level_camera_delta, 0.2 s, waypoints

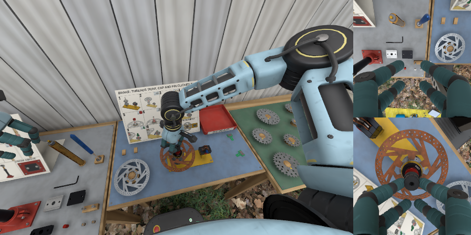R -12 470 257, 0 100 0, -53 0 -85, 16, tips 19 -16 131, 19 16 130, -19 11 129, -19 -9 129. L -409 302 157, 0 100 0, 98 0 21, 24, tips 19 20 131, 19 -20 131, -19 -20 131, -19 20 131. Base. Camera 1400, 0 76 66, 100 0 0

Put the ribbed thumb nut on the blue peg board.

R500500500500498500484t500528486i500462476m500469479r500531478 L500500500500500500501t500500500i500500500m500500500r500500500 B500500500
